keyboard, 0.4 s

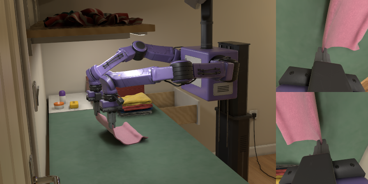R -234 511 1780, -1 100 0, -92 -1 -40, 4. L -141 510 1563, -1 100 0, 92 1 40, 4. Base. Camera 1398, -1 22 97, 100 4 0

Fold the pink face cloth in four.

R> a14 r9 s7 k1 j1 x4 L> a14 r8 s6 k1 j1 x4
